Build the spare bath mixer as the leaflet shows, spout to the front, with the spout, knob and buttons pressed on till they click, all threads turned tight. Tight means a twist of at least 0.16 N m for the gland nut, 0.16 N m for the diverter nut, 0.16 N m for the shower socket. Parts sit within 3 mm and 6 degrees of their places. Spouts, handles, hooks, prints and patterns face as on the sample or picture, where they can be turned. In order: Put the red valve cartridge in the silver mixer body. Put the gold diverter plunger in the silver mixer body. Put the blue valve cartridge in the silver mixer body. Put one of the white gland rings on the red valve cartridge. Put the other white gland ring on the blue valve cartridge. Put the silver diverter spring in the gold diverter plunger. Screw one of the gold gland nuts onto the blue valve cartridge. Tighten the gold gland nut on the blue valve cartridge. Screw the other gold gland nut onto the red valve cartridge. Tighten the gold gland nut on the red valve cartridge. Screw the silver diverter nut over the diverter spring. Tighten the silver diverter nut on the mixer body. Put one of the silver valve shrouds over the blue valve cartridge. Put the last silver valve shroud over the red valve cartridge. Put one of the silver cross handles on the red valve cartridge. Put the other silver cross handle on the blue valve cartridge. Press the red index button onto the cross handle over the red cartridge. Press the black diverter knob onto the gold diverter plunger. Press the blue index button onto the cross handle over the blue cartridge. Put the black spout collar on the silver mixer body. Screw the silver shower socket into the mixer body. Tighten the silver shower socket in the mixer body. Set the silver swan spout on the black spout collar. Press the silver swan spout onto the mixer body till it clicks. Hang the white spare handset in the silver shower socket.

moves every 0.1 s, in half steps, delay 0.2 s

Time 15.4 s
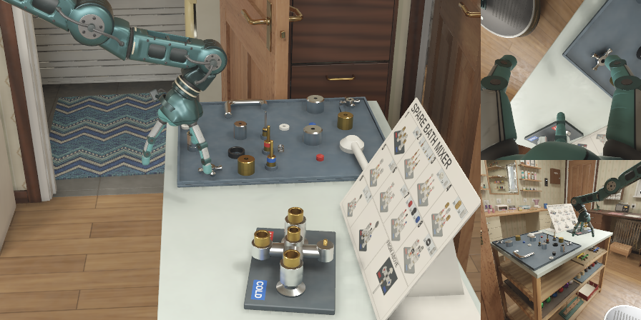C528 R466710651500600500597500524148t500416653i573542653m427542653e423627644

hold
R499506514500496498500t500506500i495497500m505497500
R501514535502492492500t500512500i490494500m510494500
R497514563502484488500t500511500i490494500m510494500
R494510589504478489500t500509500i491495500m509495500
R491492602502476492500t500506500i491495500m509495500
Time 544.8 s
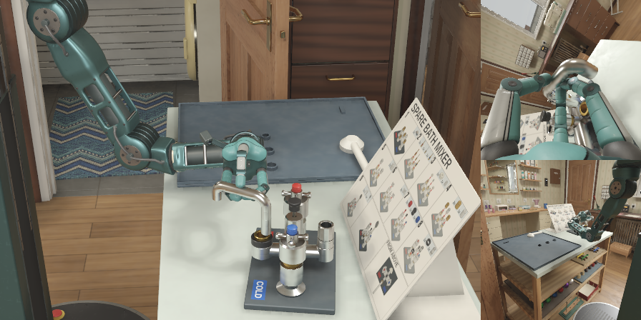C528 R500693580499513401502599513010t500474651i506503652m494504646e437708655

R484502503490468498500i488480487m506483491
R488502500492474500500i488480487m506484491
R492502500494482500500i488480487m506484491
R496500500496490500500i488480487m506484491
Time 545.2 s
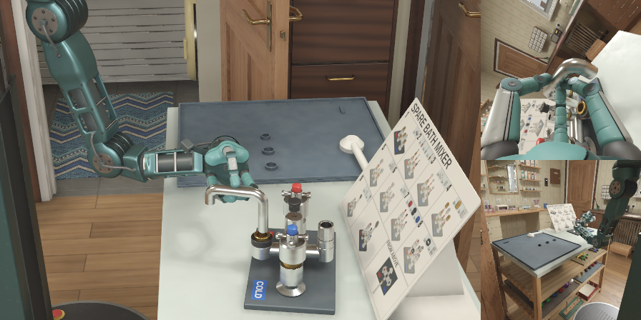C528 R497693580522506403500600506010t500474651i506503652m494504646e422714658

R498500500i488480487m506484491
Ri488480487m506484491
Ri489480487m506484491
Ri489480487m506484491
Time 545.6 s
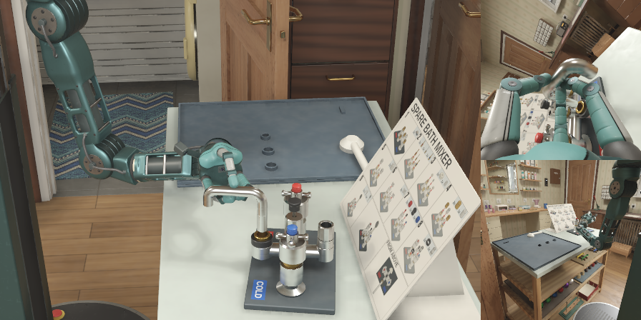C528 R497694580526505404499600505010t500474651i506503652m493504646e419714658

Ri489480487m506484491
Ri489480488m506484491
R498504502502498500500i489480488m506484492
R496510502504498500500i489480488m506484492
R496512500i489480488m506484492
R500512500i489480488m506484492
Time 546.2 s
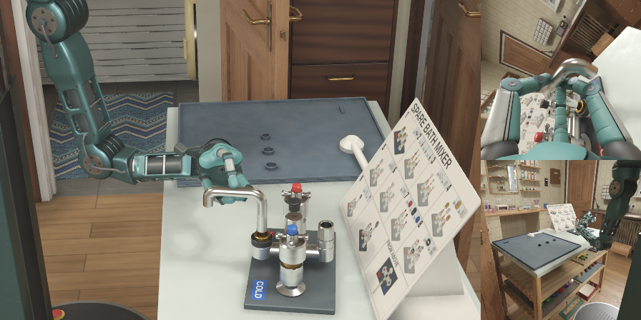C528 R496695580527506404499600506010t500474651i506503651m493504646e418714658

Ri489480488m506484492
Ri489480488m506484492
Ri489480488m506484491
Rt499530484i489480488m506484492
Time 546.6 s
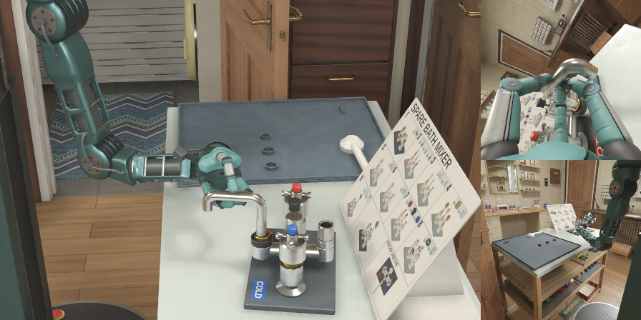C528 R496696580527506404499600506010t500474651i506503651m493504646e418714658

R498500500i489480488m506484492
R500508500t499530484i489480488m506484492
R500516500t499530484i489480488m506484492
R500514500i489480488m506484491
R498510500t499530484i489480488m506484492
R498506500t499530484i489480488m506484492
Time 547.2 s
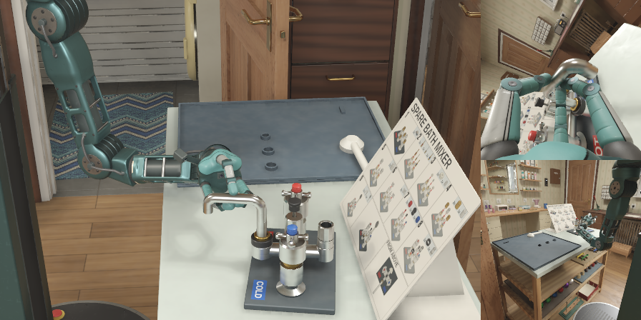C528 R496699580527506404499600506010t500474651i506503652m493504646e418714658

Rt499530484i489480488m506484492
R500500502t499530484i489480488m506484492
Rt499530484i489480488m506484492
Ri489480488m506484491
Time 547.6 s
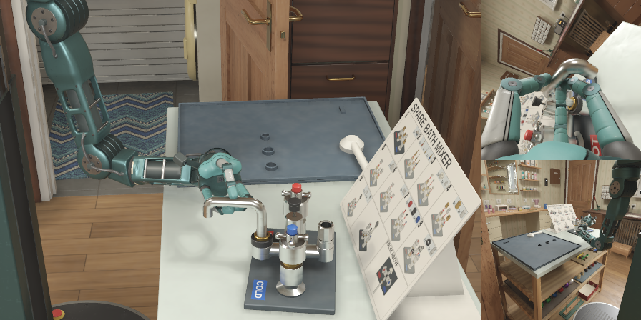C528 R496700580527506404499600506010t500474651i506503652m493504646e418714659

Ri489480488m506484491
Rt499523489i489488492m507491494
R498500500t500508497i497495498m502496498
R498500500500500498500t500499500i501500500m499500500
Rt500499500m499501500
R500500500500500502500t500499500i501501499m498501500
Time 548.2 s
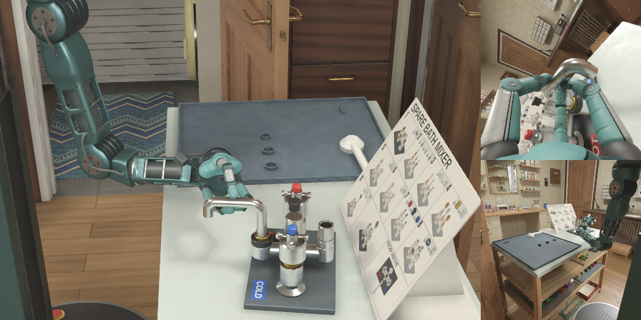C528 R496700580527506404499600506011t500473651i506504652m493504646e418714659

R500500500500500502500t500499499i502501499m497502500
R500500504500500498500t500496500i506503500m492504502
R511496518500500498500t500494501i512507500m489506505
R521494529500500504500i518510499m488507505
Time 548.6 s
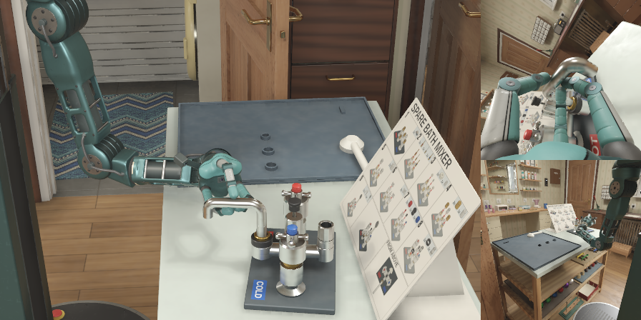C528 R496700580527507404499600507017t500470651i509505652m491505646e418714659

R517494523498504512500t500499501i518510499m491505504
R508498512497506520500t500502500i514508499m494504502
R504498506495508528500t500504500
R502496506495508532500t500504500m498501501
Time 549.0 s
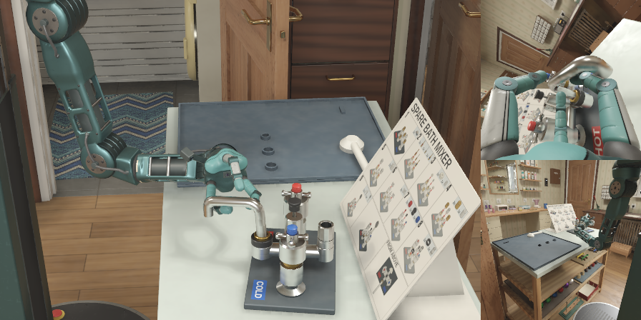C528 R500699585525507403494600506043t500466652i527516651m479512651e420714659

R502496504497510534500t500504501i500500501
R504496504497510534500t500503500i498499501m499501501
R506496504495510534500i496498501
R506496502495510534500i494496501
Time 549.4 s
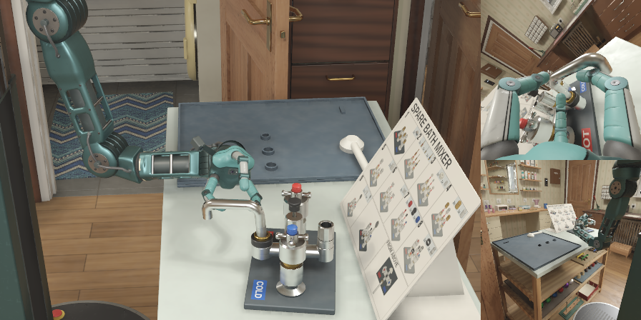C528 R500699586516509402471596504046t500471653i532519652m476514652e422714659

R506496500495510536500i494497501
R504496498495510536500
R504496498495510534500
R504494498495510534500
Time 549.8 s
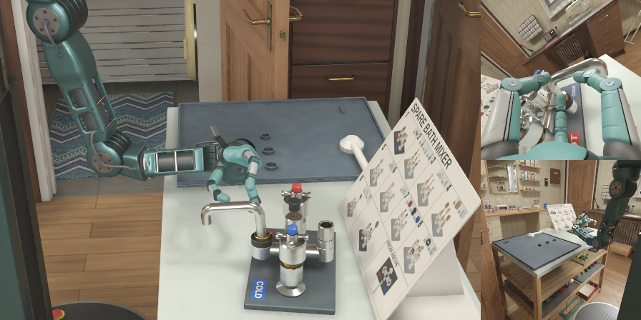C528 R501698586507508401450587504042t500472652i527516653m475514653e424713659

R504494498495510536500
R504496498497510536500
R504496498497510534500
R504496498495508530500
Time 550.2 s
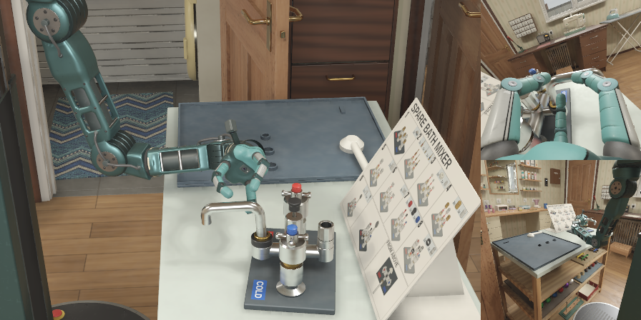C528 R501697586498505400430571505040t500472652i525514653m475514653e426712659

R502498500497506524500
R502500500499504516500
R500498500498502508500
R500498500500502504500
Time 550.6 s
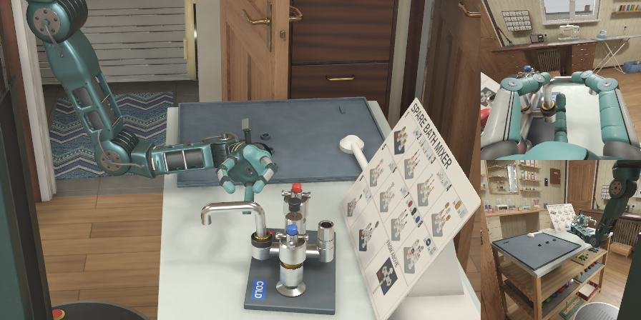C528 R502696585491501400416554508040t500472652i525514653m475514653e428712658

hold
R500500500
hold
hold
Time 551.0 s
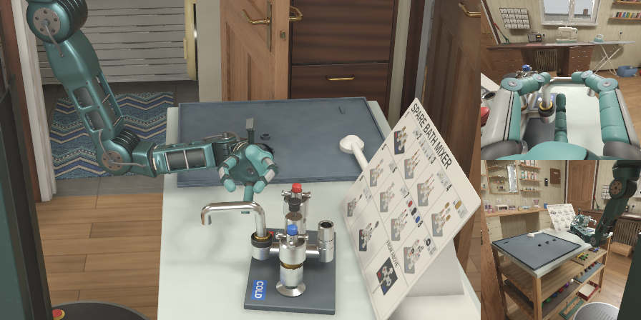C528 R502696585489500401414550510040t500472652i525514653m475514653e429712658

R494504494500494494500
R490508488500488490500
R487508480500488490500
R487506476500492490500
R491506474
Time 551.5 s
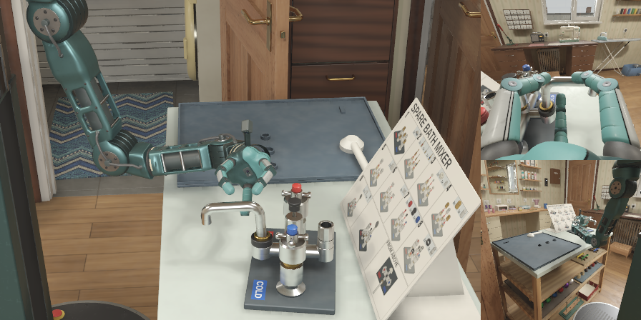C528 R501697583495501400416554505040t500472652i525514653m475514653e425713658

R497502478498498498500
R500500486
hold
hold
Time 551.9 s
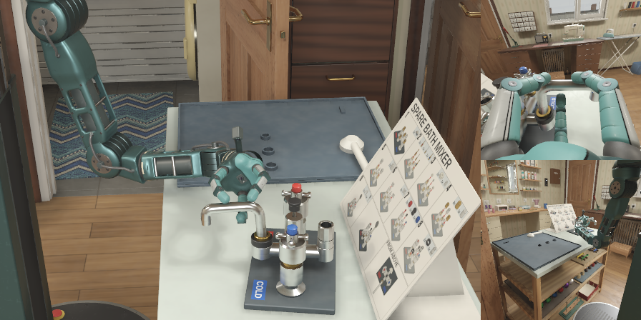C528 R499698579497500400418557502040t500472652i525514653m475514653e424713657

hold
Rt500505500i495497499m505497499
hold
Rt500499500i495497500m505497500
Rt500498500i499500500m504498500
